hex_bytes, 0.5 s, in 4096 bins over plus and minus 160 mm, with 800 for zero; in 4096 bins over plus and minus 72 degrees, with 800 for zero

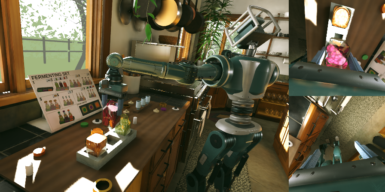R 653 222 1464, 0 100 0, 91 0 42, 110. L -107 290 722, 0 100 0, -90 0 44, 66. Base. Camera 476, 3 28 96, 99 -11 0

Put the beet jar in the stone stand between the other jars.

80080080080080080000083C7DBA828028067F67E3800800800
